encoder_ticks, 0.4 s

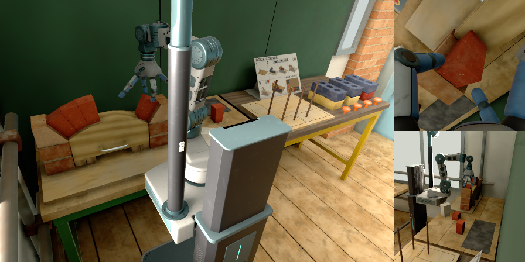R joints 11 -32 -19 115 0 84 21, 447 51 273, 0 0 -100, 100 -1 0, 67, tips 0 -43 158, 123 0 139, 0 43 157, -123 0 139. Torso joints 575. Base. Camera -562 424 783, 71 -45 -55, -50 -86 7
2176,1688,1836,3351,2050,3005,2285,67,0,-43,158,123,0,139,0,43,157,-123,0,139,575,0,0,2048

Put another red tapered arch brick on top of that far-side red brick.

2227,1632,1814,3259,2047,3119,2293,76,0,-48,158,124,0,138,0,48,158,-124,0,138,575,0,0,2048
